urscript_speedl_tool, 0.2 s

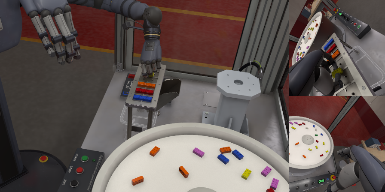R -153 341 587, 0 100 0, 68 0 -73, 96, tips 15 -12 123, 21 106 124, 4 106 125, -13 107 122, -28 104 102. L 61 742 1059, 18 98 -4, 20 0 98, 4, tips 18 -33 107, 19 -59 108, 7 -45 63, -10 -41 56, -22 -42 51. Base. Camera 1721, 4 62 78, 100 -6 0

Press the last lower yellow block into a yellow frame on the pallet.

speedl(in_tool([0.000, 0.000, 0.000, 0.00, 0.00, 0.00]), a=5) # right
rq_move(0) # right
set_thumb([0.000, 0.000, 0.000]) # right
set_index([0.000, 0.000, 0.000]) # right
set_middle([0.000, 0.000, 0.000]) # right
set_ring([0.000, 0.000, 0.000]) # right
set_little([0.000, 0.000, 0.000]) # right
speedl(in_tool([-0.013, 0.001, -0.069, 0.00, 0.00, 0.00]), a=5) # left
rq_move(255) # left
set_thumb([0.000, 0.000, 0.000]) # left
set_index([0.000, 0.000, 0.000]) # left
set_middle([0.000, 0.000, 0.000]) # left
set_ring([-0.002, -0.006, -0.004]) # left
set_little([0.000, 0.000, 0.000]) # left
set_base([0.000, 0.000, 0.00])
